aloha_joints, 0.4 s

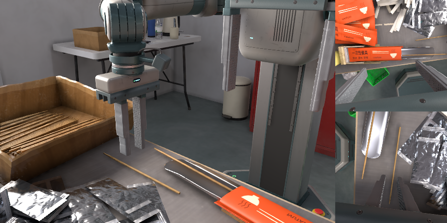R joints 88 10 -92 65 89 -87 -33, 718 -19 57, -1 1 -100, 100 -2 -1, 30. L joints 106 37 -94 84 102 -97 46, 676 255 229, 0 0 -100, 0 -100 0, 128. Torso joints 586. Camera 1104 441 366, -69 -63 -36, -68 74 0
[1.843, 0.653, -1.644, 1.459, 1.773, -1.685, 0.810, 1.00, 1.537, 0.172, -1.602, 1.142, 1.559, -1.518, -0.578, 0.23, 0.586]

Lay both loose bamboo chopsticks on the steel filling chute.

[1.843, 0.653, -1.644, 1.459, 1.773, -1.685, 0.810, 1.00, 1.538, 0.172, -1.604, 1.120, 1.556, -1.518, -0.617, 0.23, 0.586]
